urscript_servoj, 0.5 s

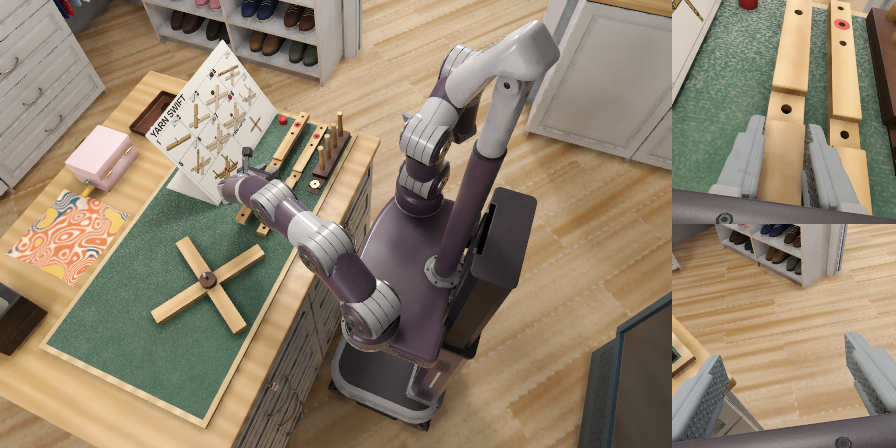R joints 104 -12 56 124 -67 -55 -172, 155 -511 152, 63 -60 -50, -66 -75 7, 94. L joints -23 56 25 54 -105 -50 -122, 532 -191 63, 0 -81 -59, -100 0 -1, 32. Torso joints 756. Base. Camera -36 528 1214, 22 -46 -86, -92 -39 -3
servoj([1.8140, -0.2040, 0.9855, 2.1579, -1.1656, -0.9599, -3.0048]) # right
rq_move(0) # right
servoj([-0.3996, 0.9713, 0.4343, 0.9404, -1.8329, -0.8775, -2.1261]) # left
rq_move(169) # left
set_torso([0.756])
set_base([0.000, 0.000, 0.0000])

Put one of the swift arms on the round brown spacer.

servoj([-0.3985, 0.9165, 0.4242, 0.9717, -1.8592, -0.8918, -2.0862]) # left
rq_move(197) # left
set_base([0.000, 0.000, -0.0001])
